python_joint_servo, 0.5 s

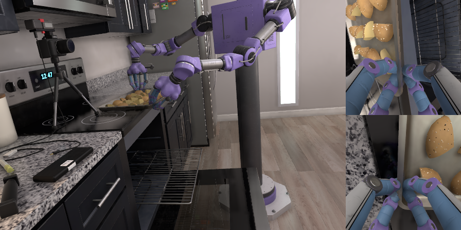R joints 1 69 104 107 -114 72, 481 -542 425, 5 0 -100, 93 -35 4, 3, tips 0 -13 178, 10 1 178, 0 10 178, -12 -2 179. L joints 50 -17 45 62 -94 7, 751 -139 417, 11 -73 -67, -83 31 -47, 0, tips 0 10 177, 18 -1 178, 4 -10 179, -10 2 177. Camera 1641 785 712, -71 -65 -27, -64 76 -12
right.servo_j([0.015, 1.196, 1.823, 1.860, -1.995, 1.257])
right.gripper.move(0.003)
right.move_thumb(0.000, -0.013, 0.178)
right.move_index(0.010, 0.001, 0.178)
right.move_middle(0.000, 0.010, 0.178)
right.move_ring(-0.012, -0.002, 0.179)
left.servo_j([0.864, -0.301, 0.783, 1.082, -1.643, 0.122])
left.gripper.move(0.000)
left.move_thumb(0.000, 0.010, 0.177)
left.move_index(0.018, -0.001, 0.178)
left.move_middle(0.004, -0.010, 0.179)
left.move_ring(-0.010, 0.002, 0.177)

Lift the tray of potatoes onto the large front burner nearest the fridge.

right.servo_j([0.019, 1.176, 1.824, 1.849, -2.023, 1.265])
right.gripper.move(0.000)
right.move_thumb(0.001, 0.011, 0.162)
right.move_index(-0.025, -0.010, 0.150)
right.move_middle(0.000, -0.023, 0.152)
right.move_ring(0.022, 0.012, 0.153)
left.servo_j([0.874, -0.289, 0.742, 1.117, -1.630, 0.090])
left.move_thumb(0.000, -0.001, 0.170)
left.move_index(0.002, 0.003, 0.168)
left.move_middle(-0.003, 0.006, 0.169)
left.move_ring(0.007, -0.001, 0.167)
